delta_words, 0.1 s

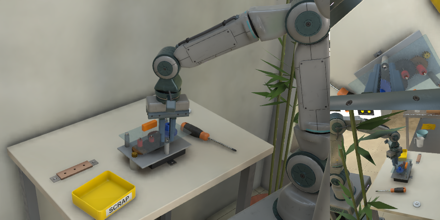R 22 670 1040, 1 100 0, -99 1 -17, 15. Camera 1617, 1 49 87, 100 -2 0

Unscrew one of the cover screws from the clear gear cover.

R right 0 cw 28 close 1
